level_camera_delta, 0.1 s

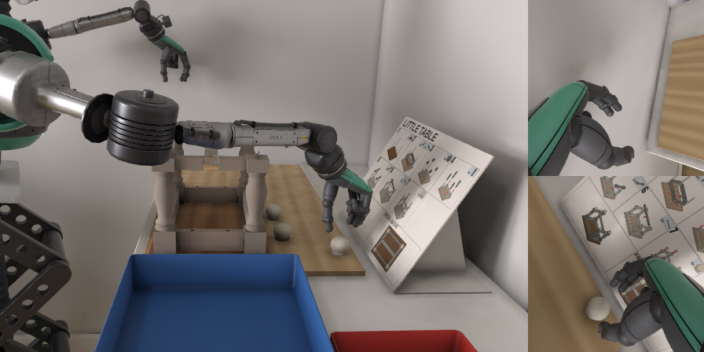R 177 378 998, 0 100 1, 81 -1 59, 53, tips 15 13 124, 24 81 126, 7 81 125, -10 40 66, -21 39 60. L -280 157 1663, 0 100 -1, -71 0 -71, 53, tips 15 -12 125, 24 -80 126, 6 -81 126, -10 -40 66, -22 -39 60. Base. Camera 459, 1 27 96, 100 -4 0

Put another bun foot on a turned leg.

R500505500500500500501t500499500i500500500m500500500r500500500l500500500 L500500500t500500500i500500500m500500500r500500501l501500500 B500500500
